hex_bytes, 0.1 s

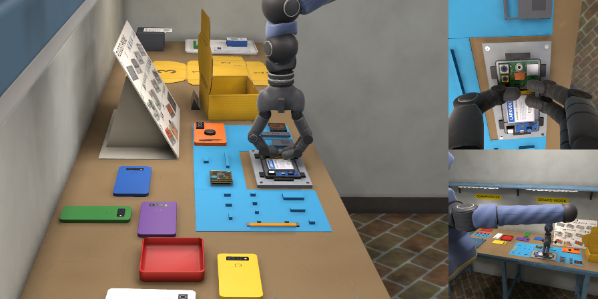R 151 599 1674, 5 100 -1, 100 -5 -5, 8, tips 0 -16 157, 15 15 161, -15 14 160. Base. Camera 622, 1 33 94, 100 -3 0

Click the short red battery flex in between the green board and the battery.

809807814800800800F07800800800800800800800800800800800800
